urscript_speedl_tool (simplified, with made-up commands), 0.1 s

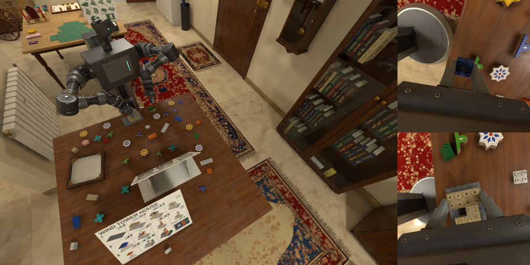R -486 1085 907, 38 89 27, 58 0 -81, 62. L -358 1070 1035, -1 100 0, 58 0 -81, 30. Base. Camera 1156, 4 83 55, 100 -5 0

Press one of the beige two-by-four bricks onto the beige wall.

right: speedl(in_tool([-0.011, -0.019, 0.010, 0.00, 0.00, 0.00]), a=5)
right: rq_move(133)
left: speedl(in_tool([-0.014, -0.007, -0.008, 0.00, 0.00, 0.00]), a=5)
left: rq_move(255)
set_base([0.000, 0.000, 0.00])
